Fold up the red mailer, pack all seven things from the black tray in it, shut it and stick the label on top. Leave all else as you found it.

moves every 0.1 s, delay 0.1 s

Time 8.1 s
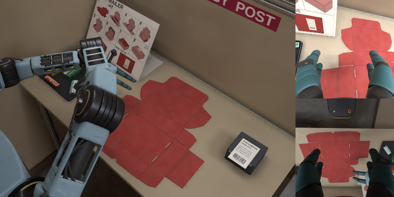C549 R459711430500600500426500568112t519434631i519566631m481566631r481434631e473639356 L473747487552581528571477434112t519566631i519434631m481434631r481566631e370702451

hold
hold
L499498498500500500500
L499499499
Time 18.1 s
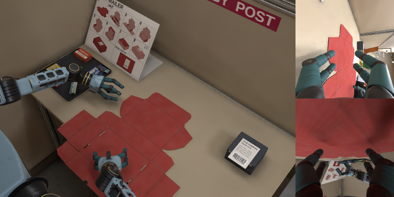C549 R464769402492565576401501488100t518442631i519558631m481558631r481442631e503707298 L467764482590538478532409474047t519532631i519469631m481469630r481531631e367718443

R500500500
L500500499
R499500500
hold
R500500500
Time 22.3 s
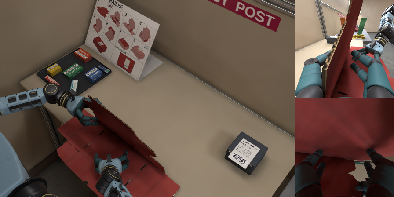C549 R465774403493564576401501490103t517440630i519559631m481558631r481442631e501711298 L452746435589511455454505411038t519523631i519469633m481471632r481523631e335731427

L477521470524500492500i500505499m500505498
Rt504506501 L484518478518499494500i500505499m500505498
L491511488511500496500m500505499
Rt503506501i500495502 L499503496503500499500t500499499m500503499r500498499
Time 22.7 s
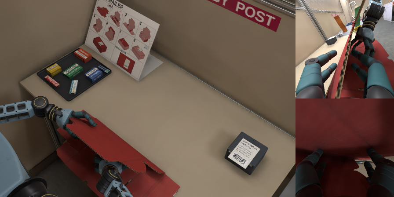C549 R465774403492564576401501489103t519441631i519560630m481558631r481442631e502711298 L442753423590515459457540419034t519524631i519474631m481473631r481524631e324732418

Rt503506501i500494502 L512489511489501504500t500495498i500506498m500507498r500493498
Ri500493502 L524477527475501509500t500491498i500512497m500512497r500487497
L537473543463501514500t500486495i500521492m500522493r500479492
Ri500492503 L545476554456499517500t500487496i500520492m500521493r500480492
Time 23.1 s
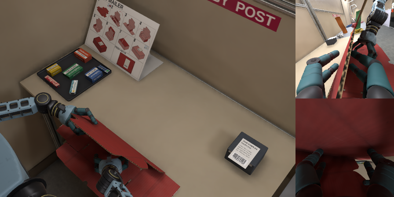C549 R465774403492564576401501489103t519442631i519560630m481558631r481442631e502711298 L447749428589512456454524414019t519518629i519482629m481479629r481516629e327732420

L550486559453497521500t500496499i500508497m500509497r500492497
Rt502506502i500491503 L550497559452494525500t500508504i500487506m500492504r500515506
L546509553455491526500t500510504i500483507m500490505r500520507
Ri500490503 L539517546461487525500t500514503i500481505m500484505r500522506
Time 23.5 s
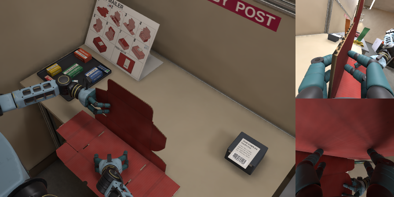C549 R465774403492564576401501489103t519442631i519561631m481558631r481442631e502711298 L464745448587510452459463417011t519516630i519489628m481485629r481510628e349730433

Rt502506501i500489502 L528523539474486518500t500513501i500482502m500485502r500518502
L517525534485487512500i500488500m500490499r500511500
L509519523494491506500i500493500m500495499
Ri500488502 Lt500501499
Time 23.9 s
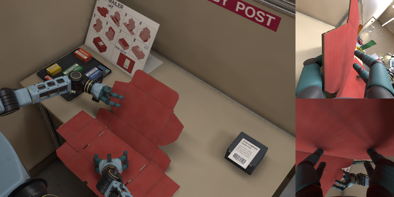C549 R465774403492564576401501489103t519442631i519560630m481558631r481442631e502711298 L474753462591514461480432429044t519531632i519470631m481470632r481530631e365726436

hold
Ri500487503 L500501501
hold
Ri500486503 L498501501500499500500t500503500i500497500m500497500r500503500
L492501505500496502500e486499503
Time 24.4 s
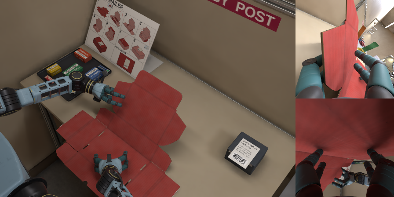C549 R465774403492564576401501489103t519441631i519560630m481558631r481442631e502711298 L474754463592515463483432429046t519531631i519469631m481469631r481531631e367726436

L483501511501493504500t500505500i500495500m500495500r500505500
Ri500485503 L473500520504490507500
L466499526506488509500t500503500i500497500m500496500r500503500
Rt502507502i500484504 L466498526507489509500i500498500r500502500
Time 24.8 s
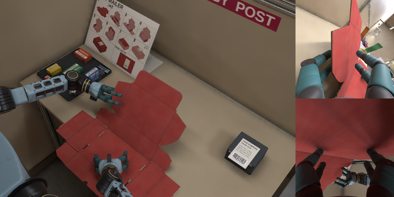C549 R465774403492564576401500489103t519441631i519560630m481558631r481442631e502711298 L469755467593520471492432427054t519535631i519465631m481465631r481535631e359726438

L470497521506490507500
L477491509504494504500
Rt502508501i500484503 L482486495504499502500
L481483480513512503500
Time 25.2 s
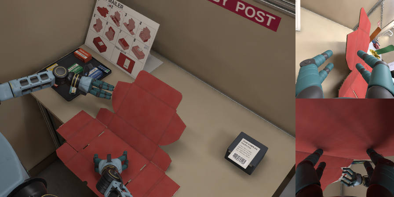C549 R464774403492564576401500489102t519441631i519559631m481558631r481442631e502711298 L459754475594531484507438422057t519537631i519464631m481463631r481537631e346722440

Ri500483503 L478484471524525505500m500501500
L476486466532534506500
R501505500t502508502 L475487464535537506500t500499500i500502500m500502500r500498500e487477512
R500493498500499499500i500483503 L475487463536538507500i500501500m500501500r500499500
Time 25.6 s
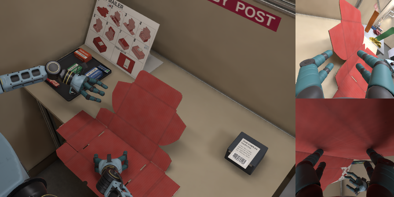C549 R464774403492564576401500489101t519442631i519559631m481558631r481442631e502711298 L451748466587540473491459409057t519537631i519463631m481463631r481537631e338717442

R500482497499498500500t501505501i500491502m500499500 L474489461535537508500
R503479498493504502500t500505501i500494501m500492502r500507502 L472499454529531511500
R508485499487511504500t499506500i500494500m500484502r500515502e509484516 L468511444522523513500
R511493501481517505500t499499499i500505498m500497500r500503500 L466522437516516516500
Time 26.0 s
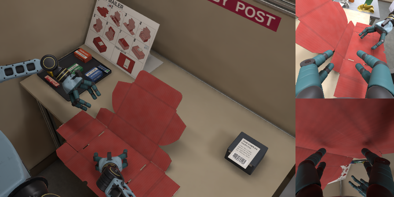C549 R465770403491566574401499489084t520448632i519548633m481556631r481443632e503708298 L441746453568562461454495411056t519536631i519464631m481464631r481536631e332709446

R514497502479519506500t499502499i500498499m500495500r500504500 L466530432514511518500
R515498503478520506500t499498499i500505498m500503498r500498498 L471534429521507521500
R516499502478521506500t500504500i500495500m500494500r500505500 L477534426530505523500
R516499502478521506500t500501500i500501499m500500499r500500499 L484531425538503524500
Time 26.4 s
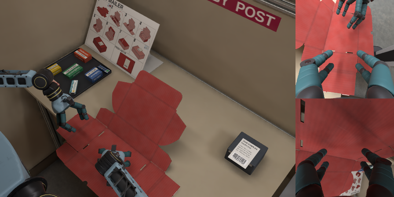C549 R470769403501582558401492512081t519450631i519548632m481549632r481450632e506704306 L429756430547582468441502419055t519536631i519464631m481464631r481536631e327705445

R517499502478521506500t500505500i500494500m500494500r500505500 L490530428543500522500
R517499503478520506500t500513500i500482499m500482499r500517500 L498531438544497509500
R516499503478520506500t500503499i500497499m500498499r500503499 L503532448541497495500e557550466
R515499503478520507500t500502499i500499499m500498499r500501499 L503523465528499490500
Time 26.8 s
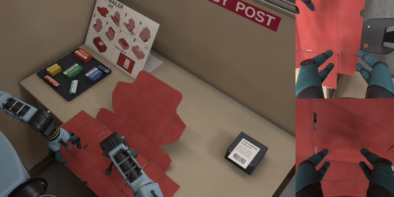C549 R476769403505594533409491539070t519456631i519543632m481543632r481456632e506703317 L424768406524596513437525427055t519536631i519464631m481464631r481536631e347722440

R514499503479520506500t500497500i500506500m500506500 L500511482514500493500
R512505503482517505500i500503500m500503500 L499503495
R509511503486513504500i500502500
R505511501492508502500
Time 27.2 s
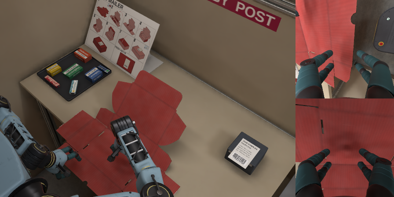C549 R482769404502600507421497562069t519457631i519542631m481542631r481457631e503702328 L425774398532588536441548435055t519536631i519464631m481464631r481536631e354730433

hold
hold
hold
hold
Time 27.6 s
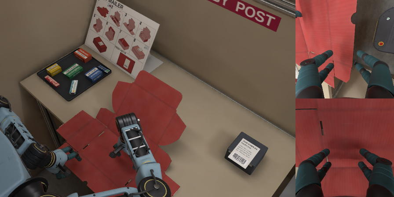C549 R483772404500600499426500567070t519457631i519543631m481543631r481457631e502704331 L425774398532588536441548435055t519536631i519464631m481464631r481536631e354730433

R500506500 L500507500
R501513500 L500514500
R500516499 L500517500
R500515499 L500513500
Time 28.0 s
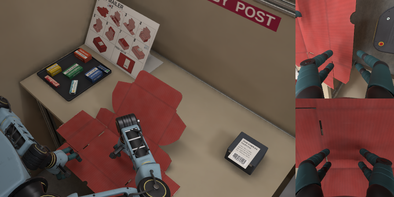C549 R483773404500600500426500567070t519457631i519543631m481543631r481457631e501704331 L425775398532588536441548435055t519536631i519464631m481464631r481536631e354730433

R500511499 L503507503
R500508499 L506502507
R500508499 L510498511
L512495514499500501500
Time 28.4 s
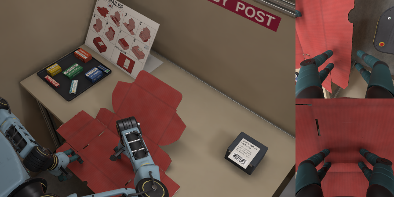C549 R483777404500600500426500567070t519457631i519543631m481542631r481457631e501706332 L426779399532588536441548435055t519536631i519464631m481464631r481536631e354731433

L510489510497500503500
L507482507495500504500e507493508
Rr500501500 L506475506e508492509
Rm500501500 L508471509498500502500
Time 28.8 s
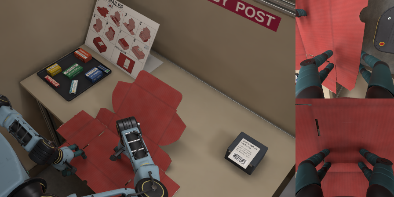C549 R483777404500600500426500567070t519457631i519543631m481542631r481457631e501706332 L429777402530589534440545434057t519537631i519464631m481464631r481537631e356729435

Rm500502501 L511471512
Rt500501500i500501501 L515472516t500497500i500504500m500504500r500495500
L519476520499500501500t500493500i500510499m500510499r500489500
L523480524498500502500t500490499i500514498m500514498r500485499
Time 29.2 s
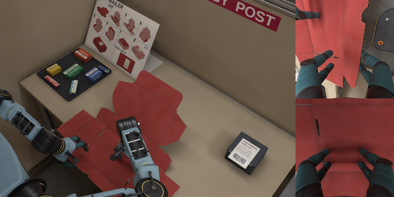C549 R483777404500600500426500568070t519457631i519543631m481542631r481457631e501706332 L432767406528591531439542433058t519539631i519465631m481465631r481539631e359726437

L525487526497500503500t500491499i500510498m500510498r500487499
L525493527497499503500t500492499i500506499
L524501526497499502500t500496500i500500501m500500501r500494499
L521505523497500502500t500498500i500497501m500497501r500497499e508493504
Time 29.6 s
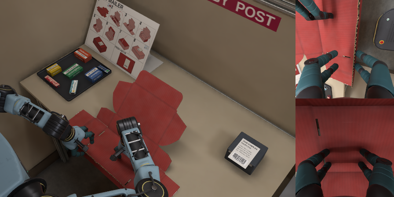C549 R483777404500600500426500568070t519457631i519543631m481543631r481457631e501706331 L439762413525592528437538432040t519532631i519476630m481476630r481532631e363723440

Rr500501501 L517508519498500501500t500499500i500496501m500496501r500498500e506494504
Rt499500501 L513508515t500499500i500496500m500496500r500499500
Rm500502500 L508507509t500499500r500499500
Rr500500501 L503502503t500499500i500497500m500497500r500499500
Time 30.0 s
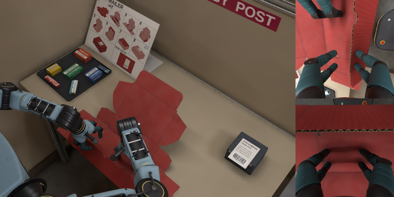C549 R483777404500600500426500568070t519457631i519543631m481543631r481457631e501706331 L446764421522594525437534430043t518533631i519474631m481474630r481533631e366721441

R499508499499499500500 L495495494501500499500t500502500i500493501m500493501r500501500
L487490485502500498500
L479490477503500497500t500498500i500501500m500501500r500497500
L475495472504500497500r500497500
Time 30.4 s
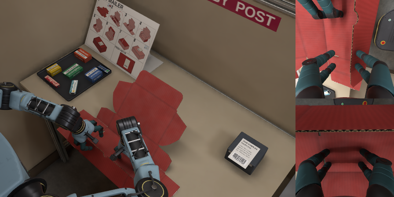C549 R483777404500600500426500568070t518457632i519543631m481543631r481457631e501706332 L445763420524594526437535431050t518535631i519468631m481468631r481534631e365722441

L474502471504500497500
L475509473504500497500t500497500i500504500m500504500r500496500
Ri500501500r500501500 L476513481i500501500m500501500
Rt500500499m500503500 L477514489i500499500m500499500
